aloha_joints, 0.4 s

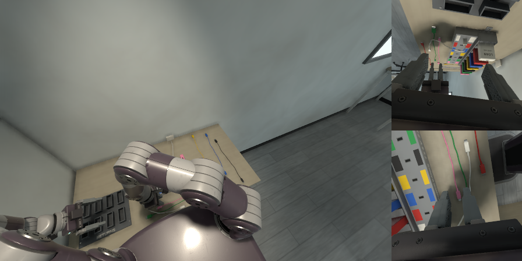R joints -52 46 25 95 -19 27 -17, 289 54 119, -1 -26 -97, -100 6 0, 24. L joints 49 32 41 94 -136 -52 3, 323 304 192, 15 -67 -73, 99 8 13, 94. Torso joints 844. Base. Camera 17 -25 911, 61 -26 -75, -39 -92 0
[0.856, 0.554, 0.708, 1.635, -2.366, -0.911, 0.052, 1.00, -0.915, 0.797, 0.443, 1.657, -0.327, 0.476, -0.289, 0.25, 0.844, 0.000, 0.000, 0.000]

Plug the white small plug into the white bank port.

[0.856, 0.554, 0.708, 1.636, -2.366, -0.911, 0.052, 1.00, -0.919, 0.807, 0.444, 1.651, -0.335, 0.489, -0.278, 0.25, 0.844, 0.000, 0.000, 0.000]
